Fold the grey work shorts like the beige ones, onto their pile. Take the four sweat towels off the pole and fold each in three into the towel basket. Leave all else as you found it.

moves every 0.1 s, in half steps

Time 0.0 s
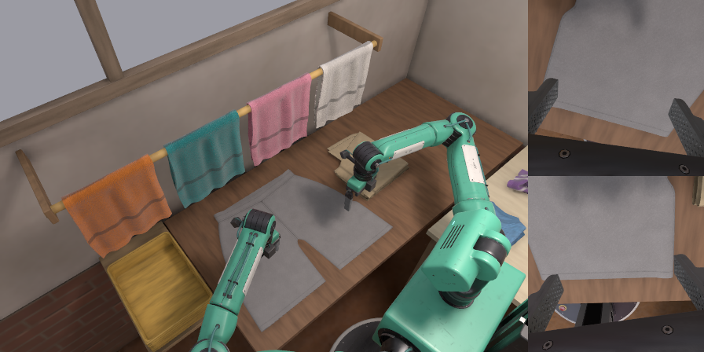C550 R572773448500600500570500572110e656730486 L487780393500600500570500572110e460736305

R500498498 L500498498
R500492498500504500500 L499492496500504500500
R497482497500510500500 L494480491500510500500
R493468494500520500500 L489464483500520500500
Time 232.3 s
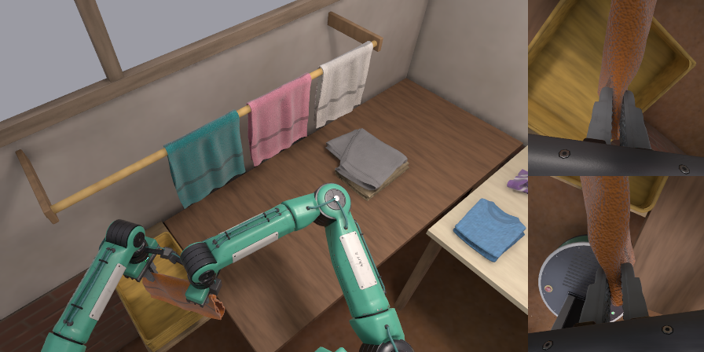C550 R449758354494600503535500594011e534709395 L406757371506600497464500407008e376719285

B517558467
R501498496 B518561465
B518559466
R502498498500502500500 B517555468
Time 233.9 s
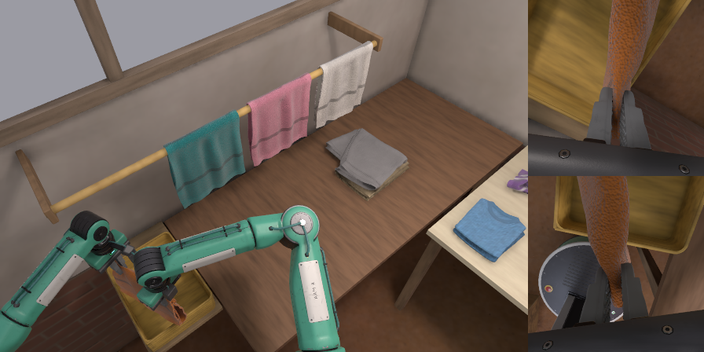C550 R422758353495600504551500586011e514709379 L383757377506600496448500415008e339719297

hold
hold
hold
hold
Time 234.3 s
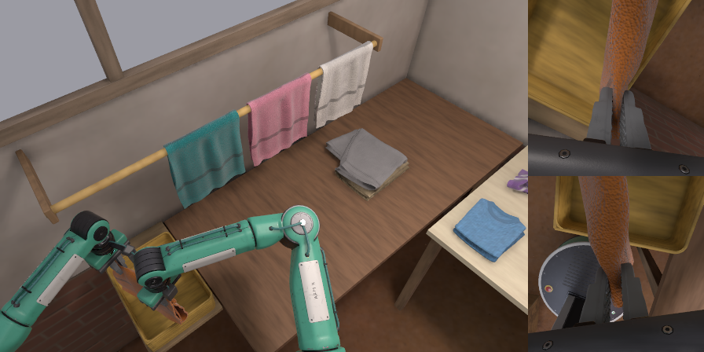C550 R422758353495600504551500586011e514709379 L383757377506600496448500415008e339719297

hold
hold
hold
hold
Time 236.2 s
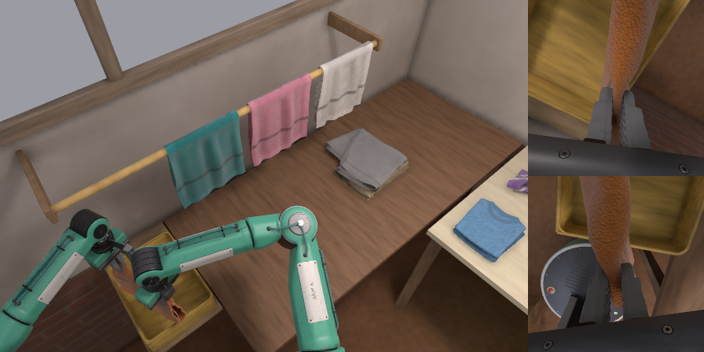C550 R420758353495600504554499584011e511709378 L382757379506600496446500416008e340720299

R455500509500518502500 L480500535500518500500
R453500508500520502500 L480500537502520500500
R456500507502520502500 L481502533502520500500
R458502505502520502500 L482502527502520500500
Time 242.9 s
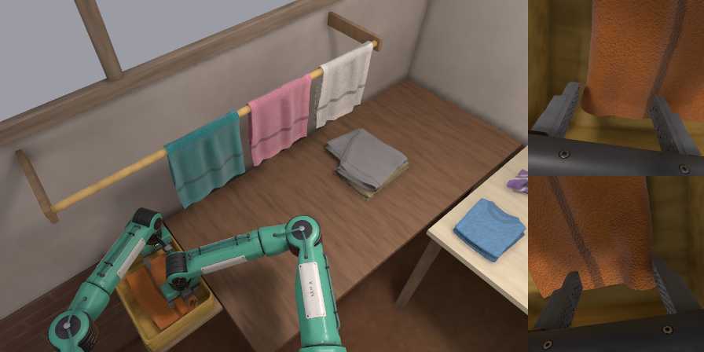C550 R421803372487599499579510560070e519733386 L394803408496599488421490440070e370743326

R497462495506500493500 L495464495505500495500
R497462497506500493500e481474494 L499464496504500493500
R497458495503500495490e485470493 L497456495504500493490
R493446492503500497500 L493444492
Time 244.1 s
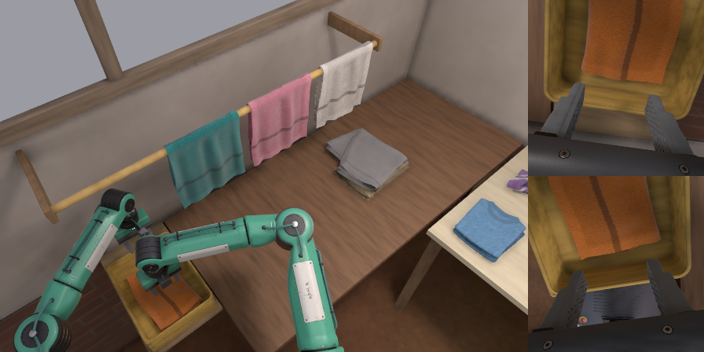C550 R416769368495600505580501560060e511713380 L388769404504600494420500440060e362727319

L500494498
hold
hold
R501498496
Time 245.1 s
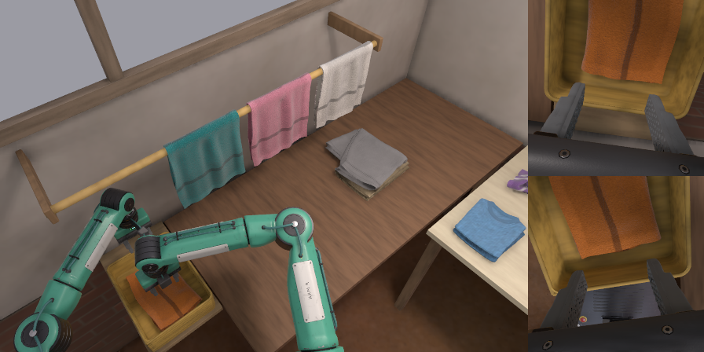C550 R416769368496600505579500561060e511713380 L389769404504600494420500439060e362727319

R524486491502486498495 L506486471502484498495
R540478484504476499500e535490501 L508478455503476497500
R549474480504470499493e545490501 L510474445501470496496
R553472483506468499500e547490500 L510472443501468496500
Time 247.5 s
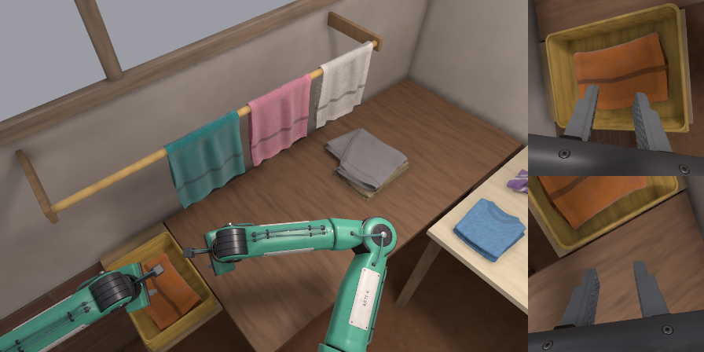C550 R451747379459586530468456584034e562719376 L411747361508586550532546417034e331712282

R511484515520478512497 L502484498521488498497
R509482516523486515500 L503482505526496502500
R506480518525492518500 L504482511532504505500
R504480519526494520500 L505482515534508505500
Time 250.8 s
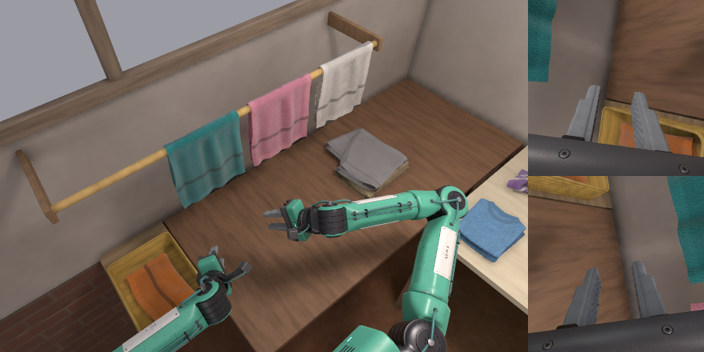C550 R494738405423552536467418546031e623730410 L458739379491552585534582453031e392715272

B494466513
B496477509
B498489505
hold
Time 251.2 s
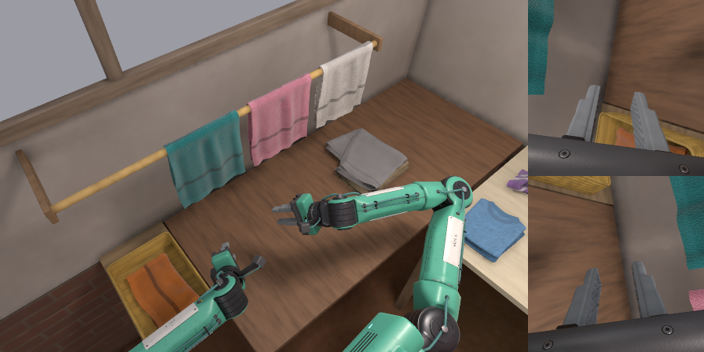C550 R500739408421552534465418545031e628730417 L464739381488552585535582454031e402715272

hold
hold
hold
hold
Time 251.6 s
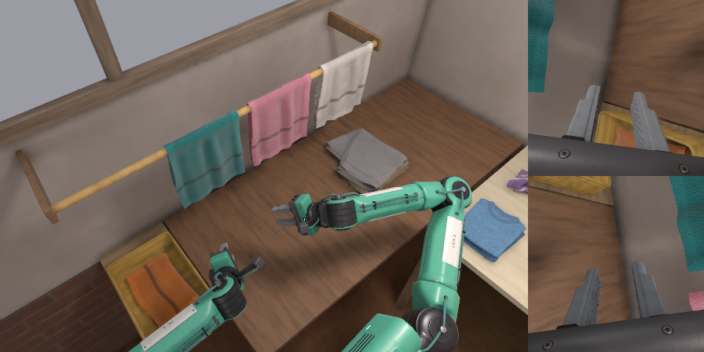C550 R499739408422552534465418545031e629730417 L464739381489552585535582454031e402715272

hold
hold
R498498500505500503500 L498498500505500503500
R498496502512500509500 L498496502512500509500
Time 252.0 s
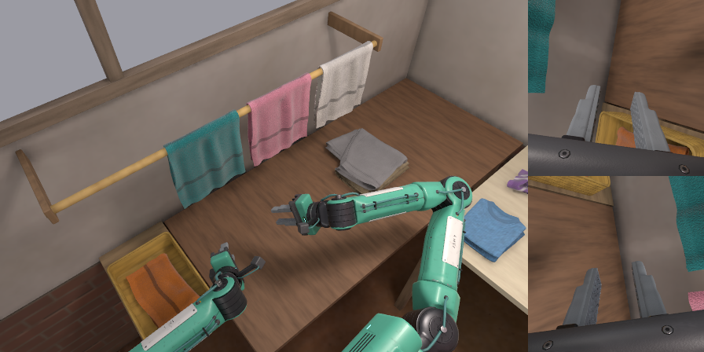C550 R499738408421551534466417544031e629731417 L464739381488551585534583456031e402715272

R495496505519500514500 L495496505519500514500
R492496507524500520500 L492496509524500520500
R490498510528500522500 L489496512528500520500
R489498512528500520500 L489498514528502520500
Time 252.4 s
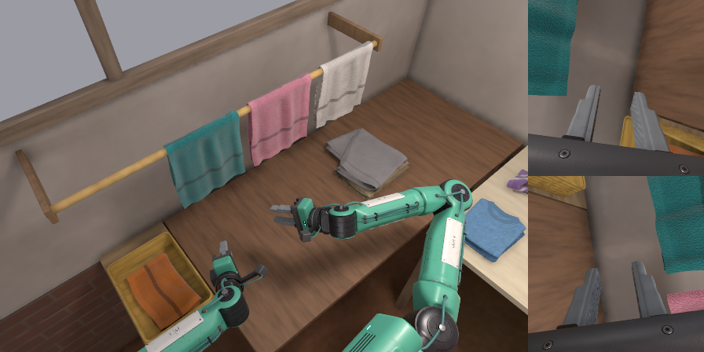C550 R497738410416534542477407529031e630735417 L462738383483534592523593470031e400719273

R487498514526500520500 L486498516528502520500
R485498515528500522500 L485498515528500520500e492534507
R485498515528500522500 L483498515528500520500
R486500517528500520500 L482498517528500520500
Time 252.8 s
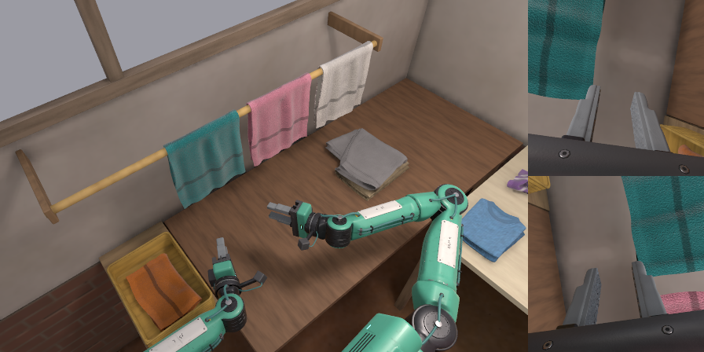C550 R494738414412512546492401510031e630743418 L459738387480512597508599490031e399727274

R484500519526500520500 L480500518528500520500
R483500521528500520500e489540504 L479500520528502520500e495534503
R482502525528498520500e491542502 L475502521528502520500e492548498
R483504533528498520500e489550502 L472502525528502520500e492562500
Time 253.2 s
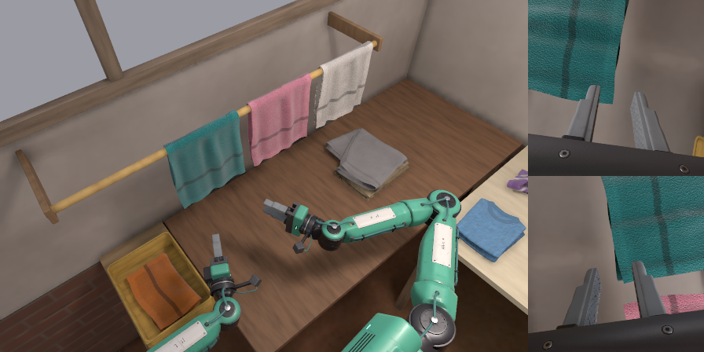C550 R491738419412489546507401490031e628751418 L454739391480489597493599510031e397736275

R481508539528498520500e487556501 L467506528528502520500e493562503
R481508541528498520500e482558500 L467506530528502522500e495552503
R483506541528498520500e480562498 L465506529528502522500e499552504
R483504541530498521500e476564497 L465506529528504520500e503550507
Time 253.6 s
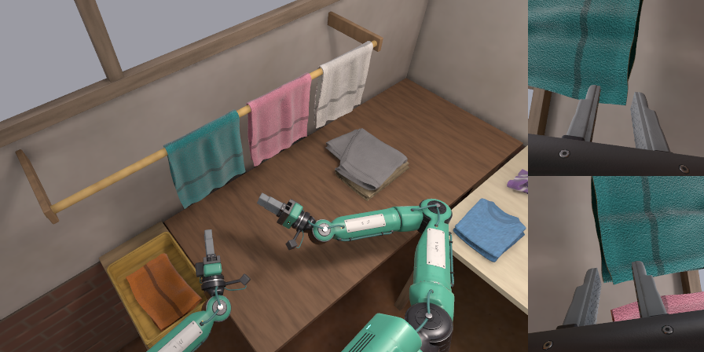C550 R486740428414468540521407471031e626763418 L447740398485468593478593529031e397747275

R483506539530498521500e470564496 L467506528528504520500e504546511
R484506537528498520500e466560497 L470506526528502522500e507542516
R484504535528498520500e462554498 L470502524528500522500e510538519
R485504534528498520500e459542499 L471504522526502520500e510532522
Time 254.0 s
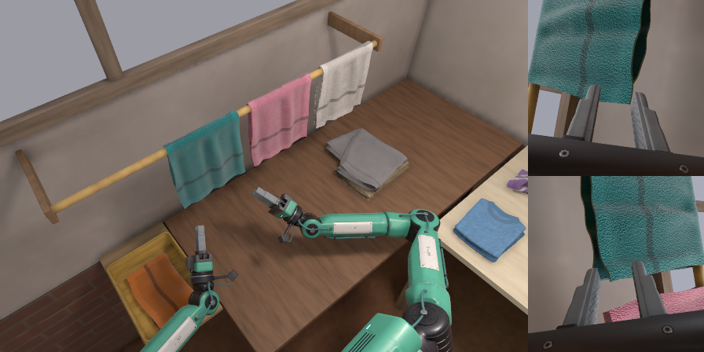C550 R482742437420448529535419453031e620775417 L439742404494448585464581547031e398756278

R488502528523500515500 L476502517523502517500e510520522
R490502518516500512500 L481500512516500512500
R497498505509500506500 L493498505509500506500
hold
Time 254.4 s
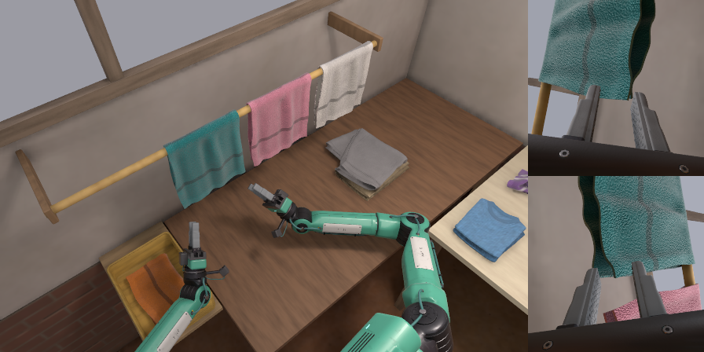C550 R480743441425438522542429444031e614778418 L435743408500438578458571556031e399759281

R501496496
hold
R498498500 L498498500
R498496502502500502500 L497496503502500502500
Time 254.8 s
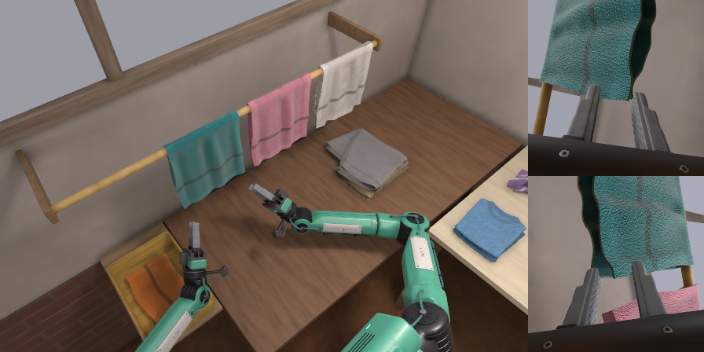C550 R480743441425438522542429444031e614778418 L435743408500437578458571557031e399759281

R495492505505500503500 L498494508
R490488508507500506500 L497492512503500503500
R487486512507500508500 L494490517503500503500
R485484511507502508500 L494490519503500503500
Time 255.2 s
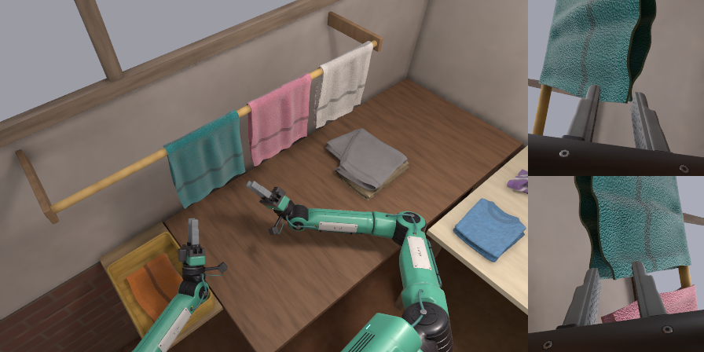C550 R478741444427434519545433441031e610778419 L434742411501436577456569558031e400759284

R485484511509502506500 L496488518505500503500
R488484510509500506500 L497488516505500503500
R488482510509500508500 L497486516505500503500
R488482510507502508500 L499488514505500505500
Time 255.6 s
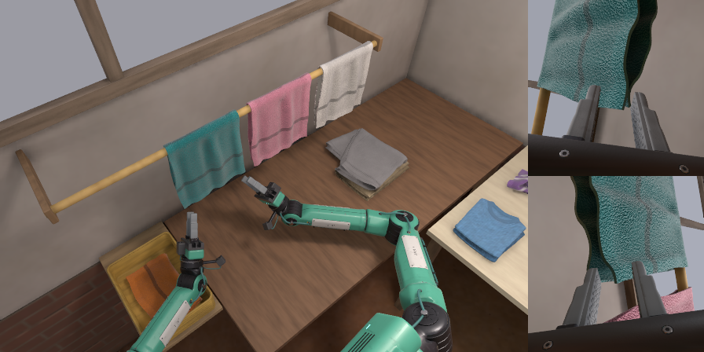C550 R475738446431429515548439437031e605778420 L434739415503433574455565561031e402759288

R488482508507502506500 L499488512507500506500
R487482503507500506500 L502488511507498504500
R485480503505500505500 L502486511509498504500
R484480501505500505500 L502486511509500506500
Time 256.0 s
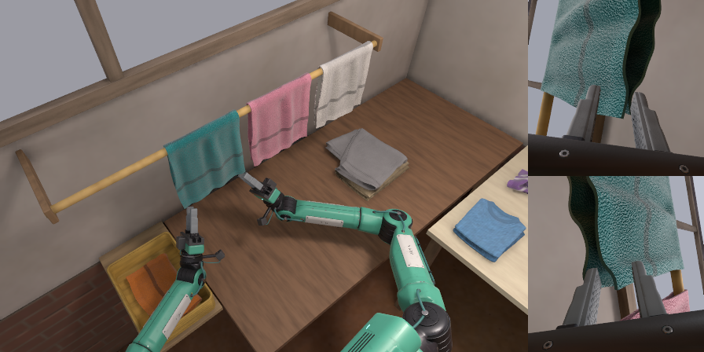C550 R472735448434426512550444434031e599777421 L434737418505429571452560564031e404759292

R484480499505502505500 L502486509509500506500
R484480499505502505500 L504484509509498504500
R484478497505500505500 L502484509509498504500
R486478499505500505500 L502482511507498504500
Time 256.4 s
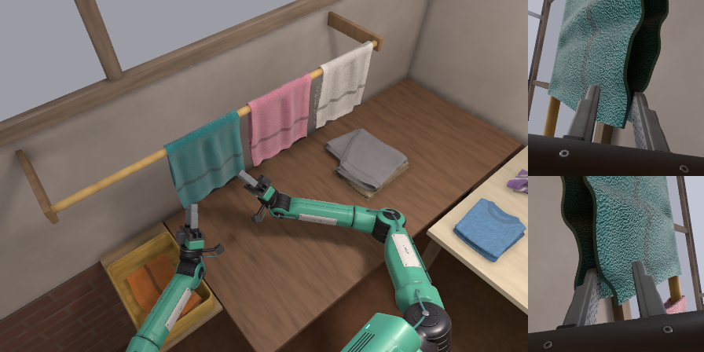C550 R468731448437423510552449431031e594776421 L434734421507425566449554567031e406759296

R486480499503500503500 L504480511507500504500
R486478499503500503500 L504478511507500504500
R488478497503500503500 L504478511507500504500e515488528
R490482498503500503500 L502480509507498504500
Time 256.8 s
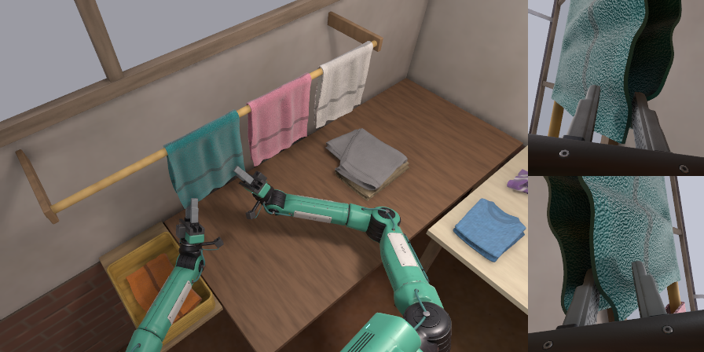C550 R465727448439421508553452430031e589774422 L434731424509422562448549570031e408757301

R492486498 L503484507
L503492503502500500500
L500496498
hold
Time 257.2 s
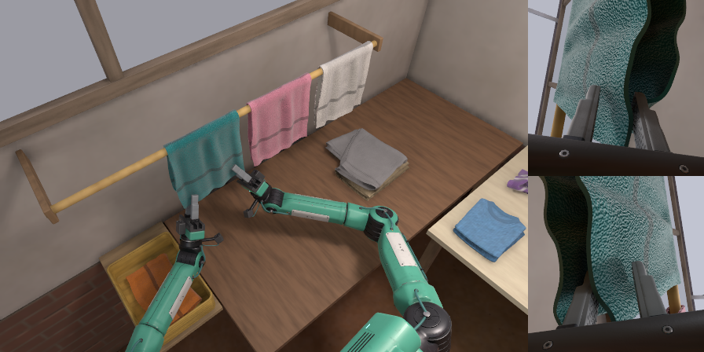C550 R464725448440421507553453430031e588774422 L435729425510421560447547571031e409756302

hold
hold
hold
hold
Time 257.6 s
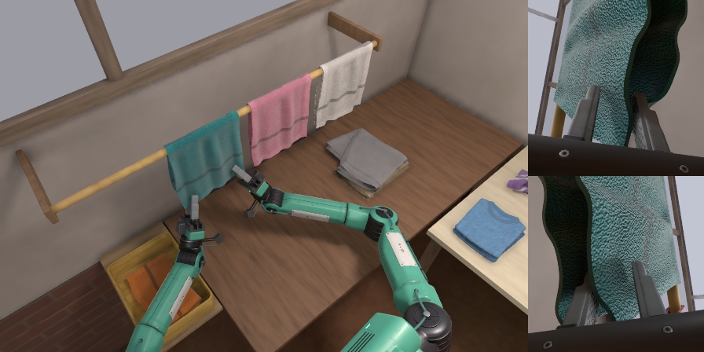C550 R464725448440421507553453430031e588774422 L435729425510421560447547571031e409756302

hold
hold
R500498500500500500490 L498500498500500500469
R500500502500500500490 L498502500
R498500502502500500490 L498502502
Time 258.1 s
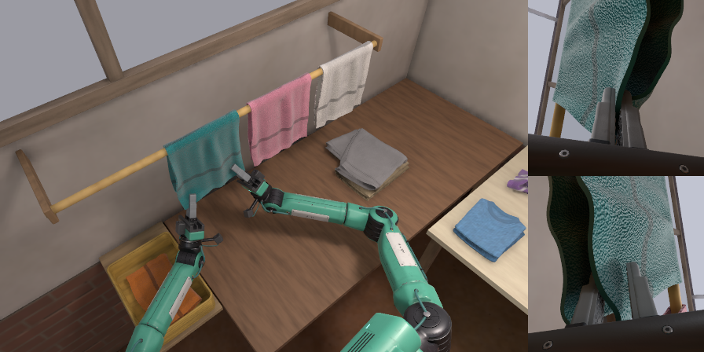C550 R464725449440421507553453430012e588774422 L434729425510421560447547571003e409756302

R498502502502502500490 L497502503
R497500503500502500494 L497502503
R498500502500500500494
L500500500
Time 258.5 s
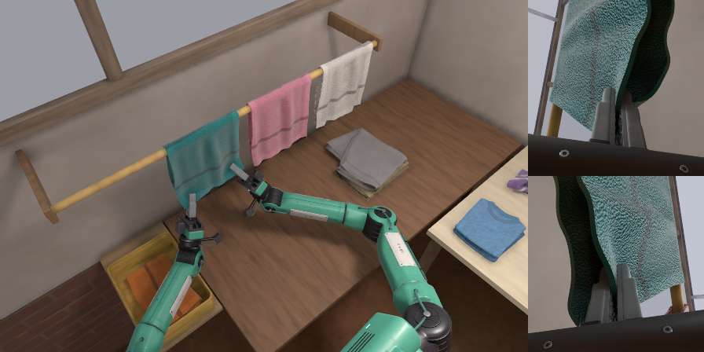C550 R463726450440421507553454429004e587774422 L434730426510421560447547571003e410757303

hold
R500498498
hold
hold
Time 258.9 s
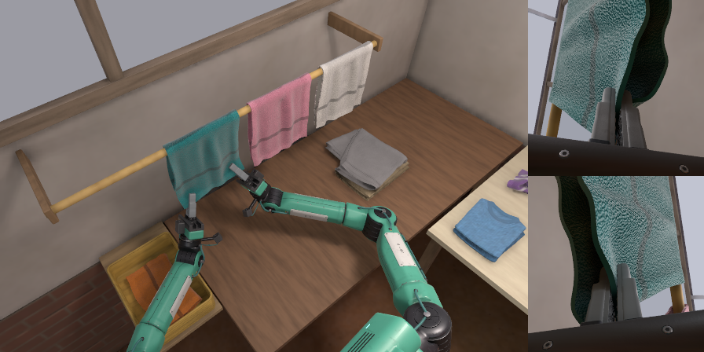C550 R463726450440421507553454429004e587774422 L434730426510421560447547571003e410757304

hold
hold
R506498489495500497500 L504494489495500497500
R515498479488500491500 L513492478490498492500
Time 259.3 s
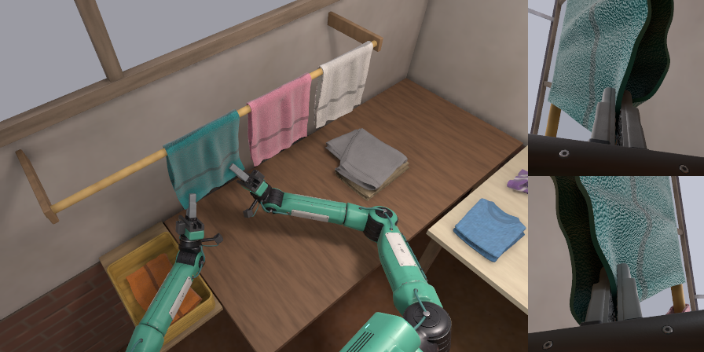C550 R464726449438422509552450431004e588774422 L434730425508422562448550569003e409757302

R526498467480500488500 L521488468483498486500
R531498462477502485500 L527488461477500483500
R533500458473502482500 L528488457476500480500
R532498456473500482500e551514492 L527490459476500480500e480490461
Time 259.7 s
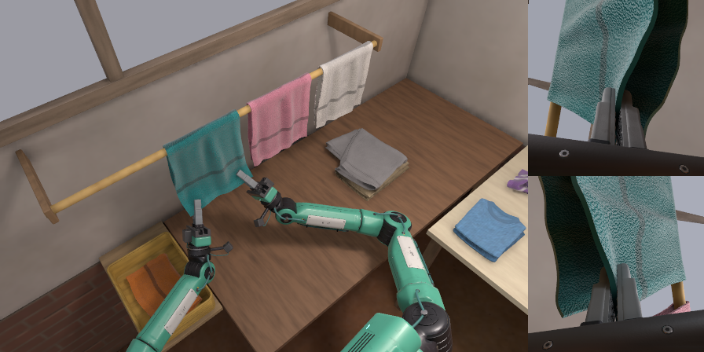C550 R471726441430433523544433441004e599779420 L440728417498433574455567559003e404757293

R530498457473500482500 L527490461476500480500e482480468
R529498459475500482500 L527492461476500480500
R530500457474498480500 L529496459474500480500
R531500460474500480500 L529498461474500480500
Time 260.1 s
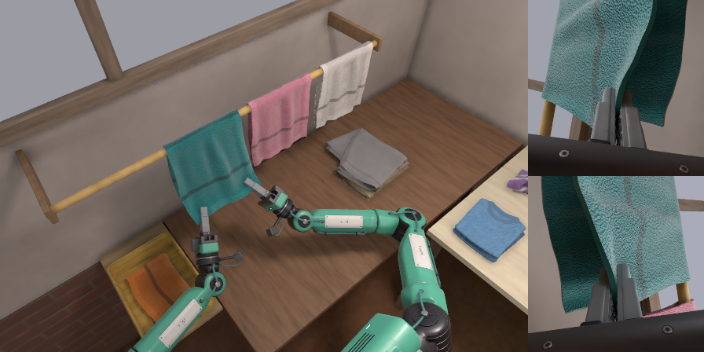C550 R477727433421449535534417455004e610775420 L446727409489449585466583545003e401752286

R529500461474500480500 L527498461474500480500
R528500463474500480500 L525500460474500480500
R528500463474500480500 L527500461473500482500
R528500463474500480500 L527502461473500482500e499452487
